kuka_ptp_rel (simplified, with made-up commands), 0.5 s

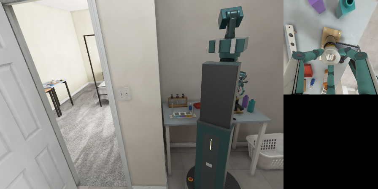R joints 4 28 86 15 -77 159, 592 -5 217, 1 0 -100, -94 -33 -1, 46, tips 0 -31 151, 27 16 151, -27 16 151. Torso joints 820. Base. Camera -1124 -257 911, 66 65 -38, 66 -74 -11

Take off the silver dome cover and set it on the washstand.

PTP_REL {A1 6.70, A2 -1.69, A3 3.66, A4 4.64, A5 -3.73, A6 -6.45}
GRIP(31.5)
